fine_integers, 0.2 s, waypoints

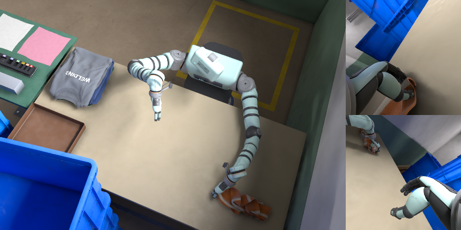R 620 -152 1063, 0 0 -100, 92 38 0, 44, tips 13 11 105, 17 68 106, 4 68 105. L 814 280 815, 6 -3 -100, -91 42 -6, 22, tips 12 -18 105, 18 -52 105, 3 -52 105. Base. Camera 1419 178 2671, -45 -14 -88, -38 92 5
62005,-15214,106339,17456,26118,78,4439,1252,1079,10474,1744,6765,10560,375,6791,10503,81373,28031,81546,-16723,26167,-834,2178,1245,-1784,10456,1790,-5222,10542,341,-5221,10514,0,0,0

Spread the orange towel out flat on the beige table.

62082,-15203,106291,17459,26123,59,4462,1239,1091,10475,1749,6797,10582,381,6815,10481,81453,28070,81171,-16711,26159,-872,1219,1245,-2384,10456,1790,-4722,10542,341,-4721,10514,5,22,1
